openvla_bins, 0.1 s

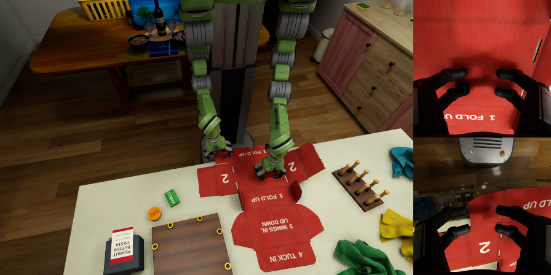R 62 90 1073, 20 59 78, 97 -23 -8, 44, tips 18 -30 131, 18 30 131, -18 30 130, -18 -30 131. L 286 178 1027, 1 62 78, 99 -11 8, 45, tips 18 30 130, 18 -31 131, -18 -29 131, -18 30 130. Base. Camera 929, -3 -61 -79

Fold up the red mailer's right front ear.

128 131 133 128 128 128 90 128 128 128 128 128 128 128 128 128 128 128 128 128 128 128 128 128 128 87 128 128 128 128 128 128 128 128 128 128 128 128 128 128 128
